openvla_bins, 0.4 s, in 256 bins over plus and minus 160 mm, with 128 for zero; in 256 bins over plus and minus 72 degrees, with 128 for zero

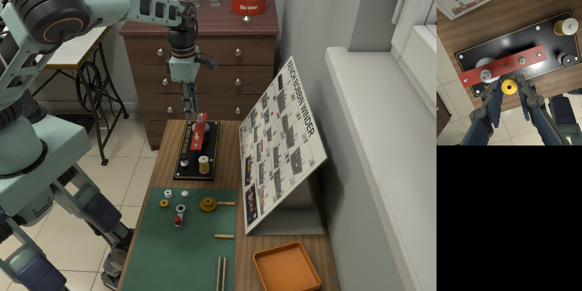R -80 -107 981, 5 74 67, -16 67 -72, 24. Base. Camera 1512, -4 -74 -67

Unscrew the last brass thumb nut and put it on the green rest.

112 187 90 130 160 157 25 128 128 128
